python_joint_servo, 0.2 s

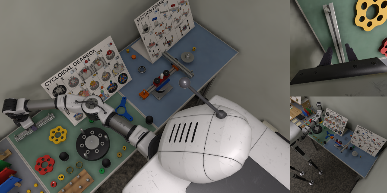R joints -3 88 -92 46 -90 86 -36, 861 301 51, 0 0 -100, -100 10 0, 42. Torso joints 682. Base. Camera 158 202 1227, 31 -33 -89, -71 -71 1
arm.servo_j([-0.046, 1.527, -1.609, 0.808, -1.574, 1.509, -0.620])
arm.gripper.move(0.042)
torso.move(0.682)
base.move(0.000, 0.000, 0.000)

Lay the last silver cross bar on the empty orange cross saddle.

arm.servo_j([-0.050, 1.506, -1.621, 0.796, -1.585, 1.486, -0.621])
